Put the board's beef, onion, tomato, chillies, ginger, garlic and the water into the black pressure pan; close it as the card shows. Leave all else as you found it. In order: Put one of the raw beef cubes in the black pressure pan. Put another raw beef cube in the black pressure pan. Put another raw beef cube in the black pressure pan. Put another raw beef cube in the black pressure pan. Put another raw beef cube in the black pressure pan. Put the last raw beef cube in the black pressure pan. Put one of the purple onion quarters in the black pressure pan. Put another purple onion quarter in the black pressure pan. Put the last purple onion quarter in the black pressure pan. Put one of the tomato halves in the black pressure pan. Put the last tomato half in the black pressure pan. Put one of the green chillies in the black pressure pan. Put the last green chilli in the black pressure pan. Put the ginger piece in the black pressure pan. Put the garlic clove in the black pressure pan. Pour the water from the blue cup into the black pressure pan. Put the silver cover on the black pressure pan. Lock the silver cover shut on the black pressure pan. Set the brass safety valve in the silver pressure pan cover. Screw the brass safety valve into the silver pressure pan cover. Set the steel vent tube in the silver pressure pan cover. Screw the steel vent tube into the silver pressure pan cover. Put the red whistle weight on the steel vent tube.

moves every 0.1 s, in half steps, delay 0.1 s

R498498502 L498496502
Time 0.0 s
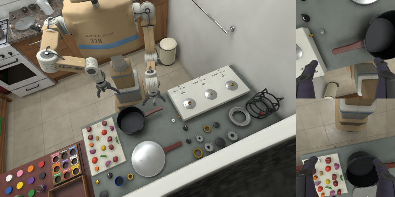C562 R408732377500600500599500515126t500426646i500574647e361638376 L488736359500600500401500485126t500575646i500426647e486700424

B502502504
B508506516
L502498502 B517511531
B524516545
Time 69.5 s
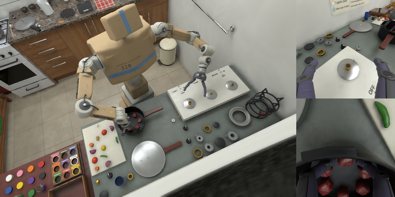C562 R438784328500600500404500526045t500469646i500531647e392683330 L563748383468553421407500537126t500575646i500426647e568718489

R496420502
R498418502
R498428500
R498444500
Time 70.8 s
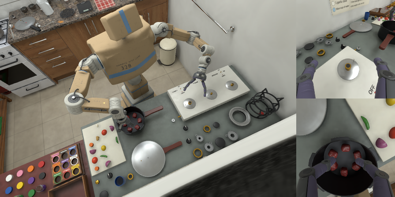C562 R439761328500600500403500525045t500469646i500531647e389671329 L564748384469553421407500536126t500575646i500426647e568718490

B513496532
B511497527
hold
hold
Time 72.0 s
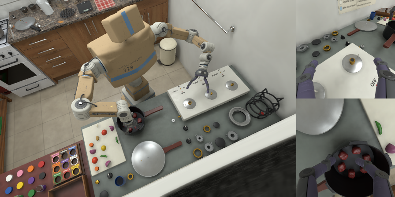C562 R448761323500600500402500519045t500469646i500531647e398671322 L569748389475553419405500530126t500575646i500426647e565718495

R460500472500506500500t500502500i500497500e470488500
R442500460498508500500t500499500i500502500e456492500
R428502450498510500500i500504501
R420502444498512500500
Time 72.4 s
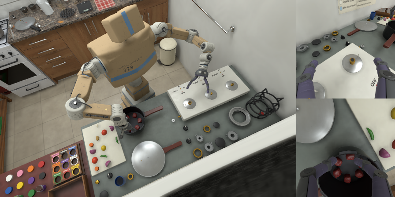C562 R437762315500600499403500525042t500470646i500529646e388669322 L569748388474553419405500530126t500575646i500426647e565718495

R420502440498514500500
R422504438498514500500
R428506434498514500500
R434510430498512502500
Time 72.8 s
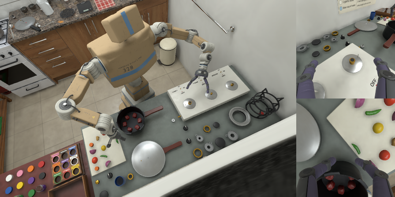C562 R420763301500600499406501535044t500469646i500530647e376672323 L569748388475553419405500530126t500575646i500426647e565718495

R442516424496512502500
R448518420496514502500
R452518418496514500500
R454518420496512500500
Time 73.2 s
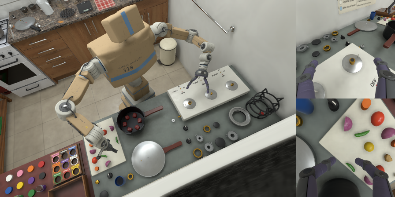C562 R409767283499600498410500544044t500469646i500530647e377675323 L569748388475553419405500530126t500575646i500426647e565718495

R456518424496512502500
R462516436498510502500e558540488
R476510456498506500500e550538492
R488506474496504500500
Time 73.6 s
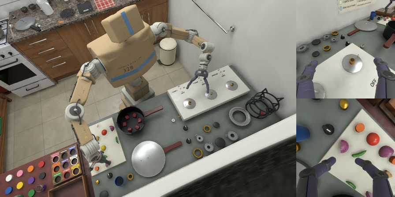C562 R400771269499600498414500550044t500469646i500530647e386682321 L569748388475553419405500530126t500575646i500426647e565718495

R494500488
hold
hold
hold
hold
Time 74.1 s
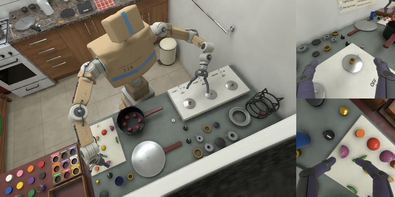C562 R400771267498600496414501551044t500469646i500530647e388683321 L569748388475553419405500530126t500575646i500426647e565718495

R500496506
R502496506
hold
hold
hold
